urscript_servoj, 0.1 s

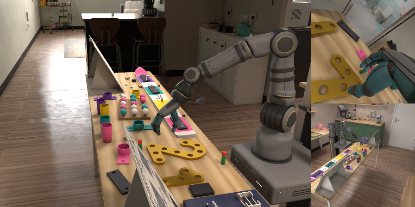R joints -23 -1 -43 122 35 29 -56, 457 -79 92, 1 0 -100, 99 16 1, 47, tips 13 10 105, 17 69 106, 4 69 106. Torso joints 429. Base. Camera 761 880 589, -25 -90 -36, -97 26 2
servoj([-0.4093, -0.0235, -0.7567, 2.1364, 0.6079, 0.5114, -0.9701])
rq_move(107)
set_thumb([0.013, 0.010, 0.105])
set_index([0.017, 0.069, 0.106])
set_middle([0.004, 0.069, 0.106])
set_torso([0.429])
set_base([0.000, 0.000, 0.0000])

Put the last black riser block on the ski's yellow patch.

servoj([-0.4470, 0.1824, -0.6908, 1.9495, 0.7474, 0.5438, -0.9515])
rq_move(108)
set_middle([0.004, 0.070, 0.106])
